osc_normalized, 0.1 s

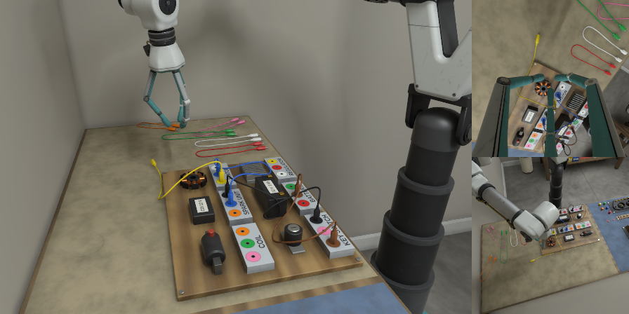R 455 -432 149, -12 -8 -99, -93 36 8, 28, tips 0 -22 200, 15 8 200, -19 12 199. Base. Camera 785 384 474, -48 -76 -44, -85 53 0

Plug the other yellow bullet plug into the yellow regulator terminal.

[0.043, -0.101, -0.043, 0.003, 0.001, 0.194, 0.68, 0.000, 0.000, 0.000, 0.000, 0.000, 0.000, 0.000, 0.000, 0.000, 0.000, 0.000, 0.000]
